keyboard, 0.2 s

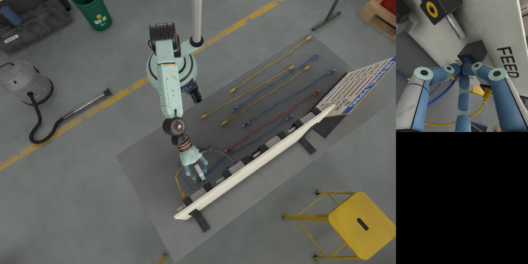R -64 983 180, 39 62 -68, -59 -39 -70, 8, tips 0 -11 144, 8 5 143, -11 11 146. Base. Camera 2083, -8 93 36, 100 8 0

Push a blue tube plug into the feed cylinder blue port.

> d1 s1 x8
